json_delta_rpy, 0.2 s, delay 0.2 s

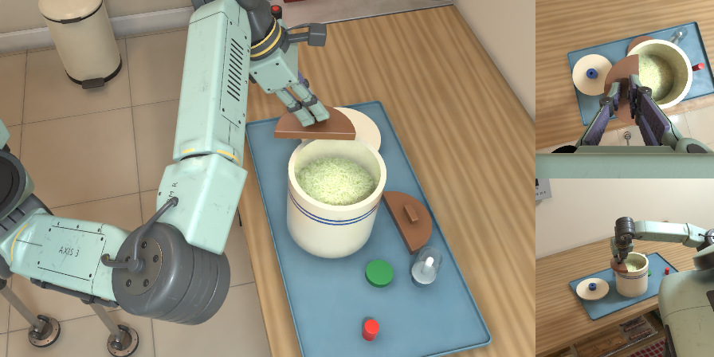R 631 276 229, 49 9 -87, 17 -99 0, 14. Camera 691 -310 853, -13 57 -81, 98 21 -1

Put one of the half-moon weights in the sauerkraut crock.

{"arm": {"position": {"x": 10.1, "y": -11.2, "z": -0.2}, "rotation": {"roll": 0.1, "pitch": 0.2, "yaw": 4.2}, "grip": 0.00}}
